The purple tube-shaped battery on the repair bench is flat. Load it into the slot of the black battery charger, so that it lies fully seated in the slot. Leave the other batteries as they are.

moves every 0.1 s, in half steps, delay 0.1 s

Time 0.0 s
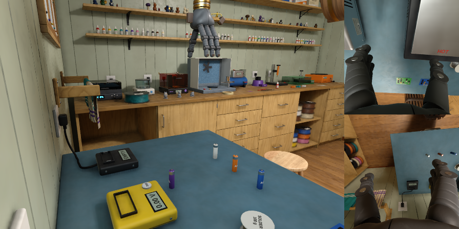C515 R525493446500600500542500409126t500425645i523574647m500574647r477574647e588398492 L548551262500600500458500591126t500576645i523426647m500426647r477426647e626499298

hold
Ri500503499r500503499
Ri500511495r500511495
Ri500520489r500520489
Ri500519489r500519489
Ri500516489r500516489
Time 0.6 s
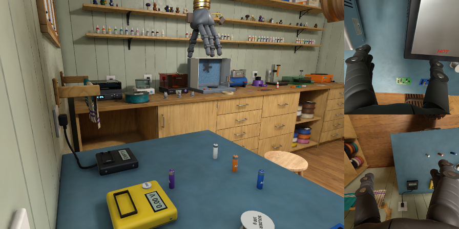C515 R525493446500600500542500409126t500425645i523588640m500574647r477588640e588398492 L548551262500600500458500591126t500576645i523426647m500426647r477426647e626499298

Ri500511491r500511491
Ri500507494r500507494
hold
Rt500501500m500499500
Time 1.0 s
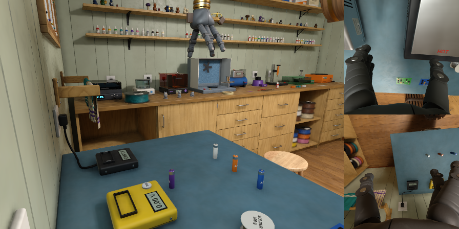C515 R525493446500600500542500409126t500424645i523601630m500574647r477601630e588398492 L548551262500600500458500591126t500576645i523426647m500426647r477426647e626499298

R499502498497502499500t500509500m500491500 L500498500
R498504492493508498500t500512500m500488500 L500496500
R495512483484516497500t500511500m500489500 L498492501499500503500
R491520471473524496500t500509499m500490499 L497488499
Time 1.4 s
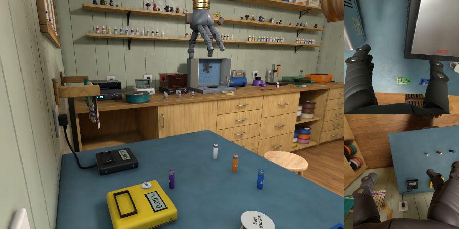C515 R524494445501600496538496408112t500434646i523602629m500563647r477602629e587398492 L548551262500600500458500591126t500576645i523426647m500426647r477426647e625499298

R486528462467532494500t500507499m500489499 L497486499497500505500
R482532457460538492500t500506500m500489500 L495482497498500507500
R481534454458542492500t500507500m500488500 L496480499497500505500
R482532451458542492500t500507500m500487500 L495476497495500506500
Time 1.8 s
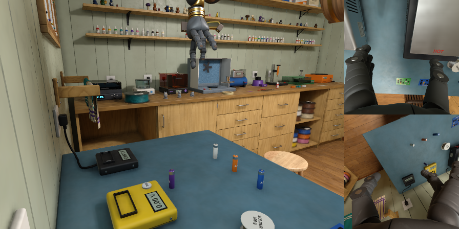C515 R521500436502595469513469406091t500442645i523602629m500550647r477602629e585404494 L547548261496600498458500591126t500576645i523426647m500426647r477426647e626500298

R484530450457542491500t500508500m500488500 L496474499496500508500
R489530451457544491500t500509500m500488500 L497470497497500509500
R492528454460544492500t500509500m500488500 L497466497497500509500
R494526456460544492500t500509500m500495500 L497464499495500510500
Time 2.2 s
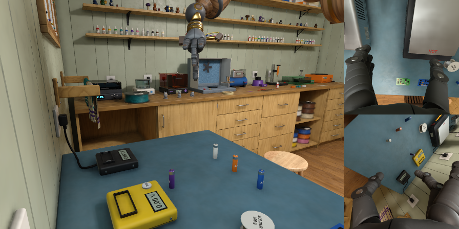C515 R517507424493581442480442421068t500450645i523602629m500536647r477602629e582412497 L545541261490599495458500591126t500576645i523426647m500426647r477426647e627501299

R497522459460546492500t500509500m500495500 L498464501495500510500
R502518466462546493500t500509500 L500462500495500510500
R507514470464546493500t500511500 L502460499495500512500
R510508474463546491500t500500499m500498500 L503458501495500512500
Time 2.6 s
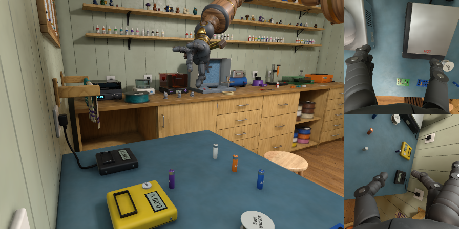C515 R516511416474562426453425453052t500460645i523602629m500530647r477602629e584423503 L545533261481598491458500591126t500576645i523426647m500426647r477426647e629503300

R514504477463546491500t500507498i500498502m500488497r500498502 L505458503495500512500
R516500478465546490500t500504500i500501500m500501500r500501500 L505460503495500512500
R517496480469544489500t500505500m500503500e558614536 L507462502495500510500
R515496482473542488500t500501501m500503501 L508464504495500510500
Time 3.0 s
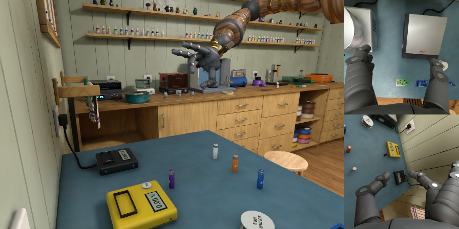C515 R518511411452545425438422493042t500466645i523602629m500525646r477602629e593442512 L546524261472595488458500591126t500576645i523426647m500426647r477426647e631506301

R515500481472544484500t500503500m500502500 L506468505495500510500
R510500478474536485500 L508470504496500508500
R502500480479530486500 L507472502496500508500
R497500478481528485500 L507474502496500508500
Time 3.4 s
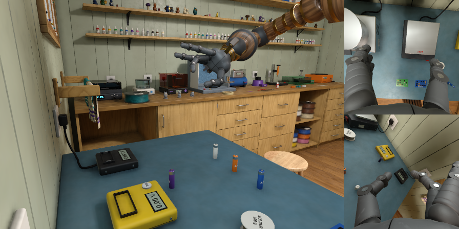C515 R520511407436538433432431526042t500468645i523603629m500528646r477603629e607472514 L547517262466593484458500591126t500576645i523426647m500426647r477426647e633508302

R492500475482528485500 L507476502498500507500
R490500470482526485500 L509476503498500507500
R489502466482524485500 L509474503495500506500
R485502461482524483500 L509476503495500506500
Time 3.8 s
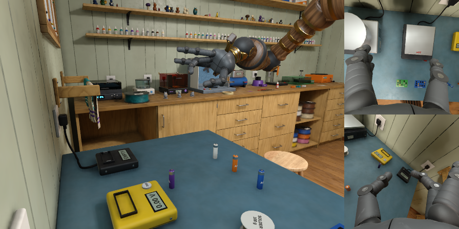C515 R518511401428538442432445549042t500469645i523603629m500529646r477603629e615501501 L549512262461590482458500591126t500576645i523426647m500426647r477426647e634509302

R482500455481524481500 L510478505498500507500
R480500450481524481500 L509480503498500507500
R476500445483524478500 L509480501497500505500
R472500440482524476500 L509480503497500505500
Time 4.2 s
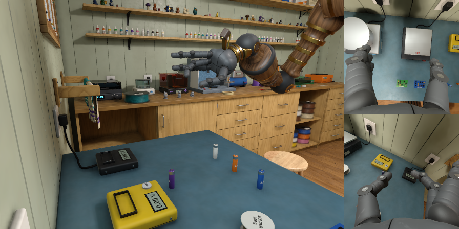C515 R514512391424541450436463567042t500469645i523603629m500529646r477603629e618523473 L551507263456588480458500591126t500576645i523426647m500426647r477426647e635511303

R470500434484526476500 L508480506497500505500
R468500426483528472500 L508482506497500505500
R466500420482528470500 L509484503497500505500
R472500427485524473500 L509486503499500504500
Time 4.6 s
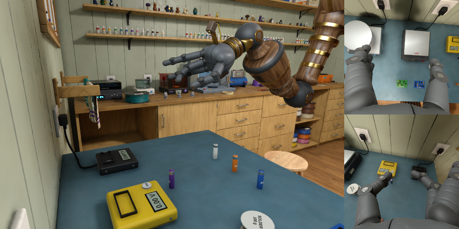C515 R507512376424550459446486583042t500469645i523603629m500529646r477603629e615531437 L552502264453585478458500591126t500576645i523426647m500426647r477426647e636511304

R481498439489520478500 L508488504499500504500
R487498460493514485500 L506488505
R493498479496508493500 L503492503
R496500493497504497500
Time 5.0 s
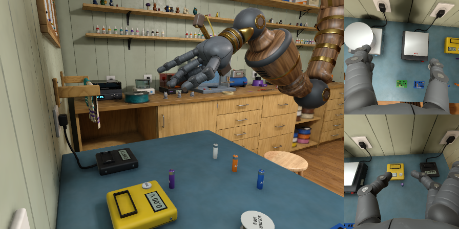C515 R503512364427558465456499590042t500469645i523603629m500529646r477603629e611526413 L554500265451584477458500591126t500576645i523426647m500426647r477426647e637512304

hold
R500498500
hold
hold
hold
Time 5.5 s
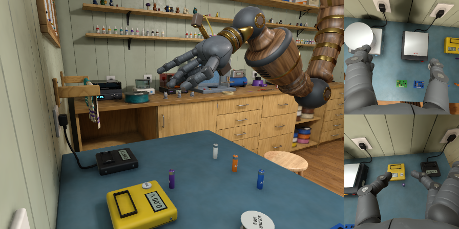C515 R502512363427559465457500591042t500469645i523603629m500529646r477603629e611526412 L554500265451584477458500591126t500576645i523426647m500426647r477426647e637512304

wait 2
R503500501
R503506501e502508499 L502506499e501508502
R500518500e499520498 L503518501e501520502
R500530500e499532498 L501530502e501534502
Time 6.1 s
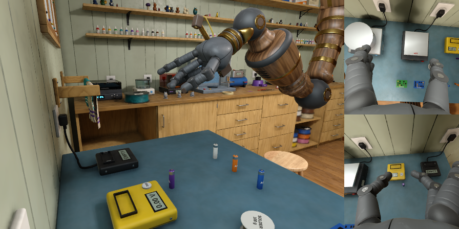C515 R503514363427559465457500590042t500469645i523603629m500529646r477603629e611526412 L554501265451584477458500591126t500576645i523426647m500426647r477426647e637513303

R500540500e502540499 L500540500e501540502
R500550500e504542501 L500550500e505546503
R500548500e504542501 L500550500e505546503
R500542500e502540499 L500542500e503542501
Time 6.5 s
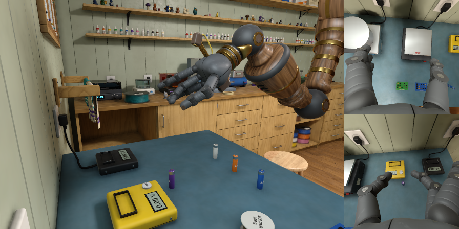C515 R502524363427559465457500591042t500469645i523603629m500529646r477603629e611535412 L554511265451584477458500591126t500576645i523426647m500426647r477426647e638521304

R501538502e500540500 L502538499e500540500
R501540502e500540500 L500538500e500540500
R500538500e499540498 L500536500e498540501
R500536500e499540496 L500536500e498540501
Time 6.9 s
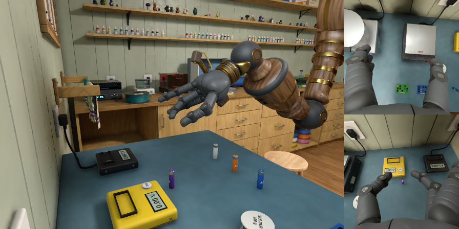C515 R502533363427559465457500591042t500469645i523603629m500529646r477603629e611544412 L554520265451584477458500591126t500576645i523426647m500426647r477426647e638530304

R502540499e501540497 L502540499e501542502
R502540499e502540499 L503540501e501542502
R500538500e499540498 L501538502e501540502
R501538502e499540498 L500538500e501540502
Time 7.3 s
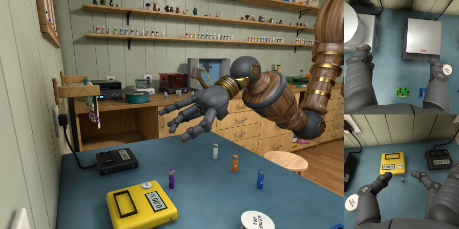C515 R503542363427559465457500590042t500469645i523603629m500529646r477603629e612553412 L554529265451584477458500591126t500576645i523426647m500426647r477426647e638539304

R501538502e500540500 L500538500e500540500
R500538500e499540498 L500538500e500540500
R500532500e497538497 L500532500e497538499
R500522500e494532495 L500522500e493530498
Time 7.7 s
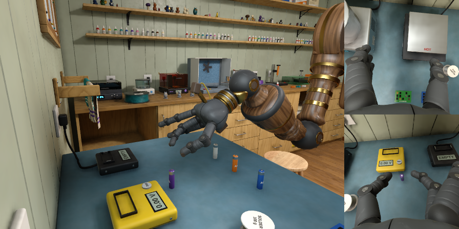C515 R502550363427559465457500591042t500469645i523603629m500529646r477603629e611561412 L554538265451584477458500591126t500576645i523426647m500426647r477426647e638548304

hold
hold
hold
R503502501 L503502501
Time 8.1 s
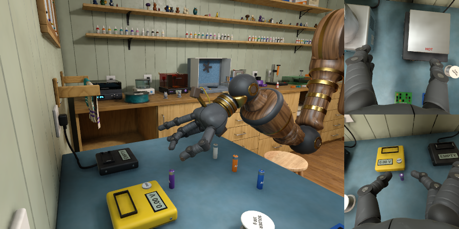C515 R502552363427559465457500591042t500469645i523603629m500529646r477603629e610566412 L554539265451584477458500591126t500576645i523426647m500426647r477426647e637552303

hold
R500502500t500503500m500498500
R500508500t500505500m500496500
R497516499
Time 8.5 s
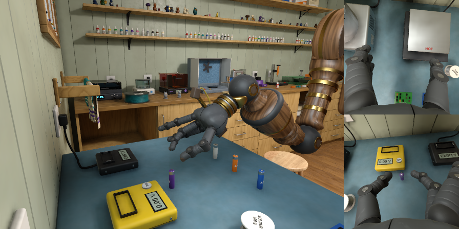C515 R502552363427559465457500590040t500470645i523603629m500528646r477603629e611566412 L554540265451584477458500591126t500576645i523426647m500426647r477426647e637552304

R494530495t500501500m500498500
R492542494t500509498i500497502m500487497r500497502
R490540495t500502500i500499500m500497500r500499500
R491532497t500511497i500497503m500486496r500497503
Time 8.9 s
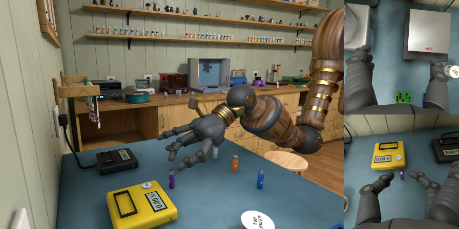C515 R501560362427559465457500590026t500476644i523601630m500520645r477601630e612566413 L554540265451584477458500591126t500576645i523426647m500426647r477426647e637552304

R494526495t500498501i500502498m500505502r500502498
R494522495
R495516497
R497510499i500504496r500504496
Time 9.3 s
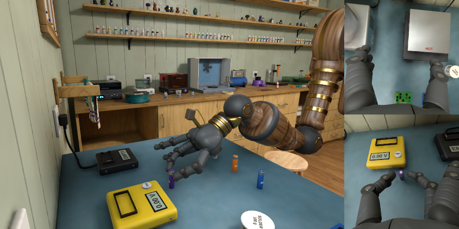C515 R499565361427559465457500590027t500477644i523599632m500521646r477599632e613567414 L554540265451584477458500591126t500576645i523426647m500426647r477426647e637552304

Ri500504496r500504496
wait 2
R500500500t500505500i500504497m500495500r500504497
hold
Rt500505500m500495500
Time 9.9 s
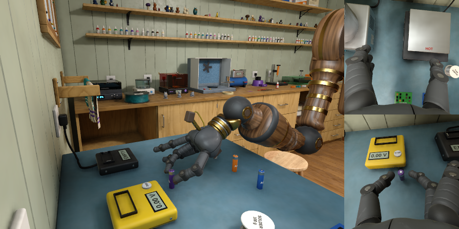C515 R499566361427559465457500590029t500476645i523599632m500523647r477599632e613567414 L554540265451584477458500591126t500576645i523426647m500426647r477426647e637552304

Rt500505500m500495500
Rt500505500m500495500
Rt500505500m500495500
Rt500505500m500494500
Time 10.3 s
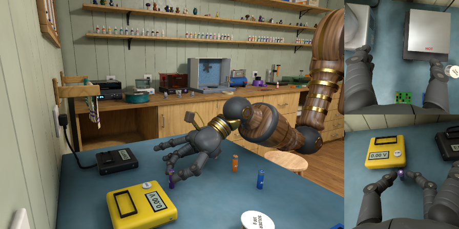C515 R499567361427559465457500590017t500482645i523603629m500516647r477603629e613567414 L554540265451584477458500591126t500576645i523426647m500426647r477426647e637552304

Rt500505500m500494500
Rt500502499m500496498
Rt500507497i500497503m500488494r500497503
Rt500512494i500494505m500480490r500494505
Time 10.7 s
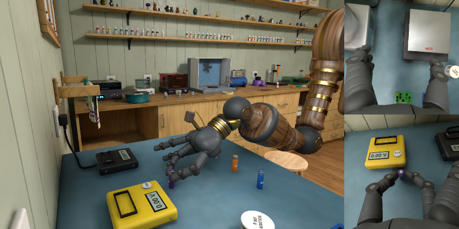C515 R499566361427559465457500590011t500485645i523603629m500513648r477603629e613567414 L554540265451584477458500591126t500576645i523426647m500426647r477426647e637552304

Rt500514493i500494505m500478489r500494505
R500494500t500515494i500494505r500494505
R500482500t500514494i500494505r500494505
R493466504506496500500i500494505r500494505
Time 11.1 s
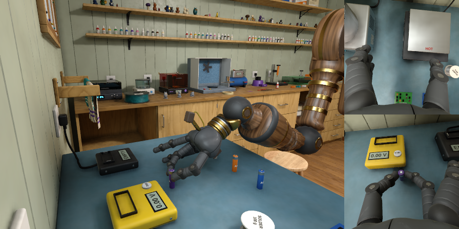C515 R499566361427559465457500590008t500486644i523597634m500512646r477597634e613567414 L554540265451584477458500591126t500576645i523426647m500426647r477426647e637552304

R483448512515490500500i500494504r500494504
R465442522523482499500
R445450532534470495500i500497502r500497502
R430464537542462495500i500496503r500496502
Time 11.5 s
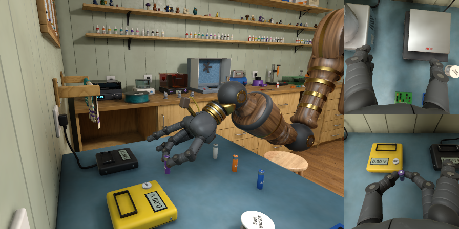C515 R495556364429562466451491587008t500486644i523589640m500512646r477589640e603563415 L554540265451584477458500591126t500576645i523426647m500426647r477426647e637552304

R423478535544460494500
R422490531544460494500i500499501r500497502
R422496533542460495500i500502499r500496502
R423498535542460495500
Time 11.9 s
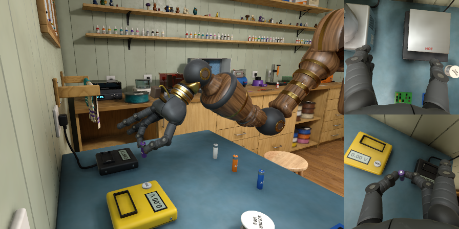C515 R478552371442576470427469561008t500486644i523587642m500512646r477586642e581549419 L554540265451584477458500591126t500576645i523426647m500426647r477426647e637552304

R426500536541458495500
R431500535539460496500r500498501
R439502534537462497500
R447502532533466498500r500497501
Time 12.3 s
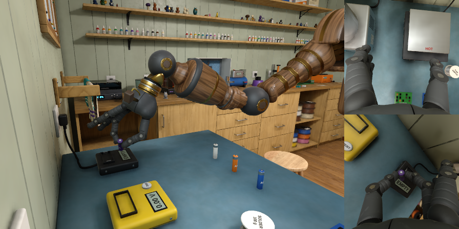C515 R462552379454586479412459524008t500486644i523589640m500512646r477582644e565531418 L554540265451584477458500591126t500576645i523426647m500426647r477426647e637552304

R460502527528472497500
R471500522523478499500
R482500516515484500500
R490500509508490499500
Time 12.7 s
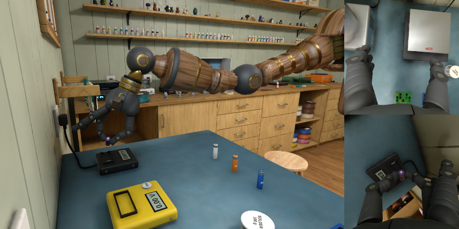C515 R453553386460591488409459495008t500486644i523589640m500512646r477579645e558513416 L554540265451584477458500591126t500576645i523426647m500426647r477426647e637552304

hold
R500498500501500502500
hold
hold
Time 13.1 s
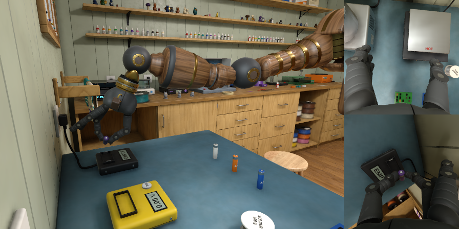C515 R451553387460591490409459489008t500486644i523589640m500512646r477579645e557510415 L554540265451584477458500591126t500576645i523426647m500426647r477426647e637552304

hold
R502500499
R502510499
R500520500
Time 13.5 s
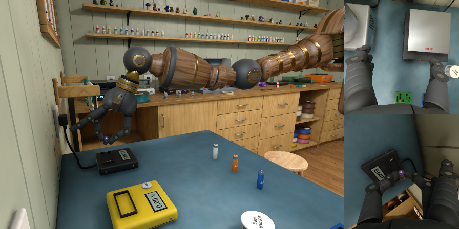C515 R451553387460591490409459490008t500486644i523589640m500512646r477579645e557511415 L554540265451584477458500591126t500576645i523426647m500426647r477426647e637552304

R500526500499498498500
R502526499
R501522502
R503518501
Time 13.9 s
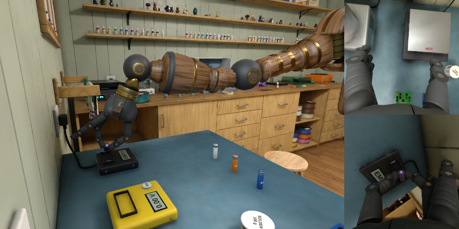C515 R451559387461591489409460489008t500486644i523589640m500512646r477579645e557511415 L554540265451584477458500591126t500576645i523426647m500426647r477426647e637552304

R502510499
R500506500
hold
hold
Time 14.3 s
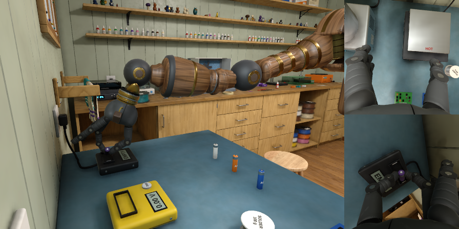C515 R451561387461591489409460489008t500486644i523589640m500512646r477579645e557512415 L554540265451584477458500591126t500576645i523426647m500426647r477426647e637552304

hold
Rt500507497m500489495
Rt500499500m500499500
Rt500498500m500501500
Rt500497500m500502500
Rt500497500m500503500
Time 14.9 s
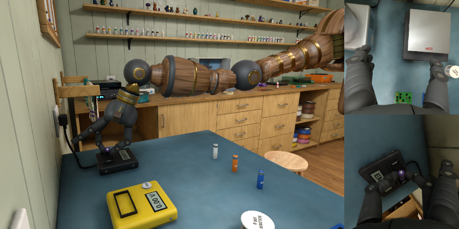C515 R451561387461591489409460489012t500484645i523589640m500514647r477579645e557512415 L554540265451584477458500591126t500576645i523426647m500426647r477426647e637552304

Rt500497500m500504500
Ri500503498m500504500r500506497
Rt500498500i500507495r500513493
Rt500498500i500510492r500516490
